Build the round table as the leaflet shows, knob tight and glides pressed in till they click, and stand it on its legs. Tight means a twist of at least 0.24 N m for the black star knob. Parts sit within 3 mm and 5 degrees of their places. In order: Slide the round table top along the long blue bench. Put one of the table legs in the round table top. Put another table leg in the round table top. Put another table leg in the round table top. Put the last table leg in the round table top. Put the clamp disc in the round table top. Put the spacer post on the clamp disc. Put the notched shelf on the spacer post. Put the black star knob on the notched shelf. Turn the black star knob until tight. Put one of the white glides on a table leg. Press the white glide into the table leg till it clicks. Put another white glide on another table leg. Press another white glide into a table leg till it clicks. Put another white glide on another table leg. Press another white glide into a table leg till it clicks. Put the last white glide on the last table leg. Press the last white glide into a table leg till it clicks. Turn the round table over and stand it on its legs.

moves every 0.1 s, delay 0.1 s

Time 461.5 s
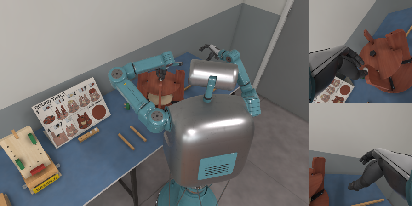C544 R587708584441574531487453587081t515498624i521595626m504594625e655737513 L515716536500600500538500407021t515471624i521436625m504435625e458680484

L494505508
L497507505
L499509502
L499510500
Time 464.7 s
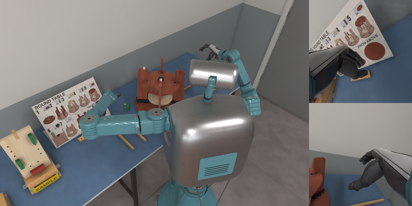C544 R587708584441574531487453587081t515498624i521595626m504594625e655737513 L418769502502600499590498456020t515471625i521436625m504435625e432701421

L462531474501491502500
L465533475500492502500
L476536483500494501500
L487536491
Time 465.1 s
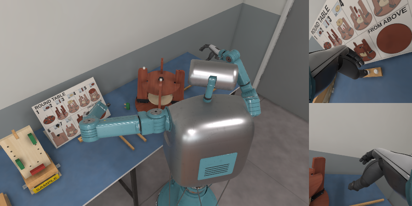C544 R587708584441574531487453587081t515498624i521595626m504594625e655737513 L403782492500600500595500467020t515471625i521436625m504435625e432702417

L496524497
L499509499
hold
hold
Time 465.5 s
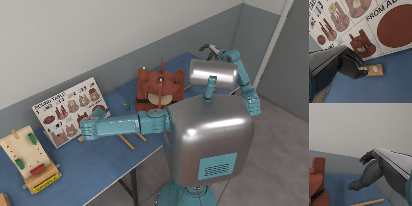C544 R587708584441574531487453587081t515498624i521595626m504594625e655737513 L401791490500600500595500469020t515471625i521436625m504435625e432704420

hold
L500506500500499500500
L500511500
L500513500
L500511500
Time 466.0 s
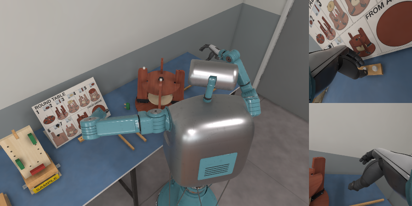C544 R587708584441574531487453587081t515498624i521595626m504594625e655737513 L401793490500600500595500469020t515471625i521436625m504435625e432704422

L500507500
hold
Lt500493499i500504500m501505500
hold
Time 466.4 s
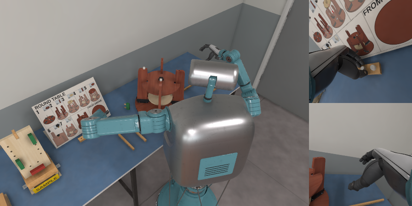C544 R587708584441574531487453587081t515498624i521595626m504594625e655737513 L401795490500600500595500469020t515471625i521436625m504435625e432705423

Li500505500m500505500
Lt500495500i500505500m500505500
Lt500501500i500505500m500501500
Li500505500
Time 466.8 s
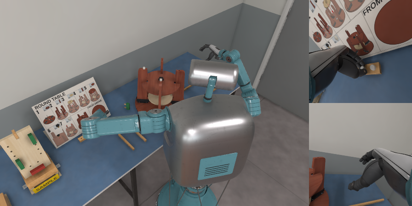C544 R587708584441574531487453587081t515498624i521595626m504594625e655737513 L401795490500600500595500469010t515467625i521442626m504441626e432705423

Lt500495498i500502499m500502499
Lt501488497i500504498m500504499
Lt502484495i500506497m500505498
Li499507497
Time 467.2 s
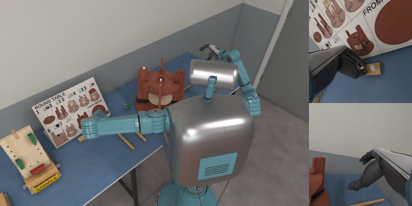C544 R587708584441574531487453587081t515498624i521595626m504594625e655737513 L401795490500600500595500470008t515466624i521443625m504441625e432705423

Lt501487496m500505498
hold
hold
L500496499
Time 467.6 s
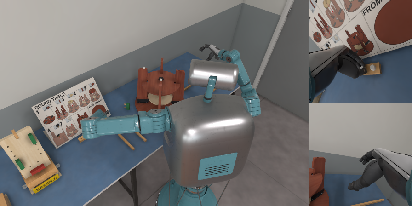C544 R587708584441574531487453587081t515498624i521595626m504594625e655737513 L401795490500600500595500469007t515465624i521443625m504442625e432705423

L501489500
L502478502500501500500t501490497i500506498
L507470506500502500500t500492497i500505498m501504498
L518467516500505500500
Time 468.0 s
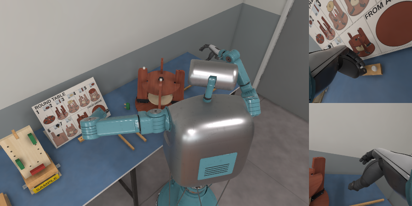C544 R587708584441574531487453587081t515498624i521595626m504594625e655737513 L402789491500600500595500469007t515465624i521443625m504441625e432703420

L529468525499507499500
L534468529499509499500t500491498i500504499
L535468529499509499500
L535467528500509499500
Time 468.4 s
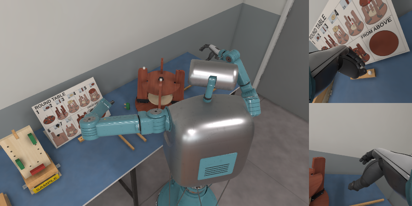C544 R587708584441574531487453587081t515498624i521595626m504594625e655737513 L414776501501600499591499459008t515465624i521443625m504441625e432702422

L536467527500509499500
L537466526499510500500e498495520
L537466525499510500500e499492522
L536465524500510500500e500492522
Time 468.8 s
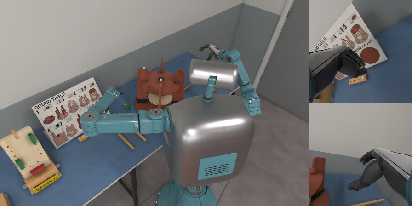C544 R587708584441574531487453587081t515498624i521595626m504594625e655737513 L427763511501600498586498448008t515465624i521443625m504441625e431702428

L537467523499510500500e501494525
L538466523499510500500
L538465522500510500500
L538465521500510500500
